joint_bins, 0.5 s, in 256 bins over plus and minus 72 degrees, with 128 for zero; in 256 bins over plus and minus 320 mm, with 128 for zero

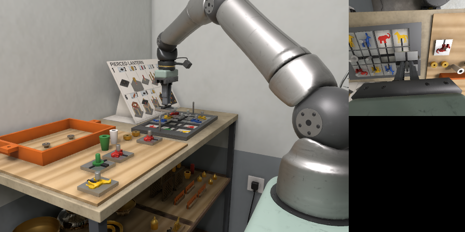R joints 31 48 -6 62 5 71 -40, 584 -369 126, 0 1 -100, -6 100 1, 12. Torso joints 477. Base. Camera 52 559 328, 46 -86 -24, -88 -47 1

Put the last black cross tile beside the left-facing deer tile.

139 153 129 89 128 141 120 0 128 128 128 128
